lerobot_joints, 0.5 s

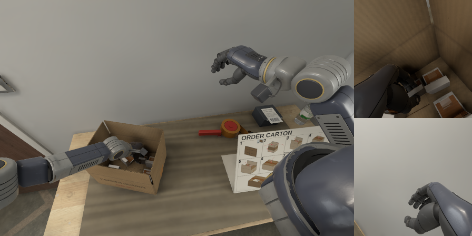R joints 96 68 -59 129 77 -56 11, 443 -288 517, 55 15 -82, 79 21 57, 25, tips 15 26 124, 21 67 126, 4 66 125, -13 67 121, -27 69 109. L joints 19 67 -120 66 64 -30 40, 496 25 60, -23 0 -97, -84 50 20, 9, tips 15 -33 124, 21 -57 125, 4 -57 125, -13 -54 121, -28 -54 109. Torso joints 743. Base. Head -20 50. Camera 106 -28 800, 60 -22 -77, -34 -94 0
{"right_j1.pos": 95.9, "right_j2.pos": 68.1, "right_j3.pos": -59.2, "right_j4.pos": 128.5, "right_j5.pos": 76.9, "right_j6.pos": -56.3, "right_j7.pos": 11.2, "right_grip.pos": 26, "right_thumb_x.pos": 15.0, "right_thumb_y.pos": 26.5, "right_thumb_z.pos": 124.4, "right_index_x.pos": 21.5, "right_index_y.pos": 67.1, "right_index_z.pos": 125.7, "right_middle_x.pos": 4.4, "right_middle_y.pos": 66.3, "right_middle_z.pos": 125.1, "right_ring_x.pos": -12.8, "right_ring_y.pos": 67.4, "right_ring_z.pos": 121.4, "right_little_x.pos": -27.3, "right_little_y.pos": 69.2, "right_little_z.pos": 109.4, "left_j1.pos": 18.5, "left_j2.pos": 66.7, "left_j3.pos": -120.0, "left_j4.pos": 66.1, "left_j5.pos": 64.5, "left_j6.pos": -29.8, "left_j7.pos": 39.8, "left_grip.pos": 9, "left_thumb_x.pos": 15.4, "left_thumb_y.pos": -33.4, "left_thumb_z.pos": 123.8, "left_index_x.pos": 21.4, "left_index_y.pos": -57.4, "left_index_z.pos": 124.8, "left_middle_x.pos": 3.9, "left_middle_y.pos": -57.4, "left_middle_z.pos": 125.3, "left_ring_x.pos": -12.6, "left_ring_y.pos": -54.3, "left_ring_z.pos": 120.6, "left_little_x.pos": -27.8, "left_little_y.pos": -54.1, "left_little_z.pos": 108.8, "t1.pos": 742.9, "forward.pos": 0.0, "left.pos": 0.0, "turn_left.pos": 0.0, "pan.pos": -20.0, "tilt.pos": 50.0}

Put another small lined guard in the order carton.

{"right_j1.pos": 95.9, "right_j2.pos": 68.1, "right_j3.pos": -59.1, "right_j4.pos": 128.5, "right_j5.pos": 76.9, "right_j6.pos": -56.3, "right_j7.pos": 11.2, "right_grip.pos": 26, "right_thumb_x.pos": 15.2, "right_thumb_y.pos": 25.9, "right_thumb_z.pos": 124.4, "right_index_x.pos": 21.4, "right_index_y.pos": 67.1, "right_index_z.pos": 125.7, "right_middle_x.pos": 4.4, "right_middle_y.pos": 66.3, "right_middle_z.pos": 125.1, "right_ring_x.pos": -12.8, "right_ring_y.pos": 67.5, "right_ring_z.pos": 121.4, "right_little_x.pos": -27.2, "right_little_y.pos": 68.9, "right_little_z.pos": 109.4, "left_j1.pos": 18.4, "left_j2.pos": 66.6, "left_j3.pos": -120.0, "left_j4.pos": 66.1, "left_j5.pos": 64.5, "left_j6.pos": -29.9, "left_j7.pos": 39.9, "left_grip.pos": 13, "left_thumb_x.pos": 15.3, "left_thumb_y.pos": -31.4, "left_thumb_z.pos": 124.0, "left_index_x.pos": 21.5, "left_index_y.pos": -59.7, "left_index_z.pos": 125.2, "left_middle_x.pos": 3.9, "left_middle_y.pos": -60.0, "left_middle_z.pos": 125.6, "left_ring_x.pos": -12.6, "left_ring_y.pos": -56.8, "left_ring_z.pos": 120.6, "left_little_x.pos": -27.8, "left_little_y.pos": -56.6, "left_little_z.pos": 108.8, "t1.pos": 742.9, "forward.pos": 0.1, "left.pos": 0.1, "turn_left.pos": 0.0, "pan.pos": -20.2, "tilt.pos": 50.0}
